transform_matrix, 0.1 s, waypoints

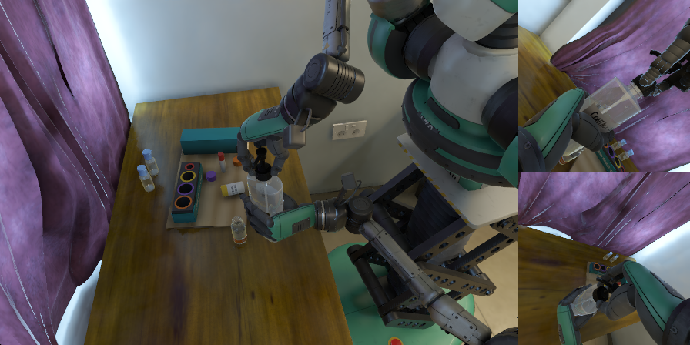R 446 -8 1057, 1 -1 -100, 77 -63 2, 22, tips 10 27 124, 24 62 126, 4 65 125, -10 43 56, -22 41 51. L 473 -38 951, 59 -81 2, -81 -59 -1, 12, tips 15 -21 123, 21 -54 126, 6 -42 123, -13 -46 121, -28 -56 109. Base. Camera 548 428 1508, -15 -68 -72, -96 27 -6
right matrix: 0.635 0.772 0.013 0.446 0.773 -0.635 -0.012 -0.008 -0.001 0.018 -1.000 1.057; gripper: 0.022; thumb: 0.010 0.027 0.124; index: 0.024 0.062 0.126; middle: 0.004 0.065 0.125; ring: -0.010 0.043 0.056; little: -0.022 0.041 0.051
left matrix: -0.019 -0.805 0.593 0.473 0.005 -0.593 -0.805 -0.038 1.000 -0.012 0.016 0.951; gripper: 0.012; thumb: 0.015 -0.021 0.123; index: 0.021 -0.054 0.126; middle: 0.006 -0.042 0.123; ring: -0.013 -0.046 0.121; little: -0.028 -0.056 0.109
base: 0.000 0.000 0.000

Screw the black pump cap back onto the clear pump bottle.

right matrix: 0.648 0.762 0.012 0.446 0.762 -0.648 -0.014 -0.008 -0.002 0.018 -1.000 1.058; gripper: 0.007; thumb: 0.030 0.060 0.110; index: 0.020 0.043 0.118; middle: 0.005 0.047 0.117; little: -0.021 0.041 0.051
left matrix: -0.015 -0.802 0.597 0.474 0.008 -0.597 -0.802 -0.037 1.000 -0.008 0.015 0.950; gripper: 0.000; thumb: 0.020 -0.054 0.114; index: 0.019 -0.031 0.116; middle: 0.005 -0.039 0.121; ring: -0.012 -0.044 0.120; little: -0.024 -0.053 0.107
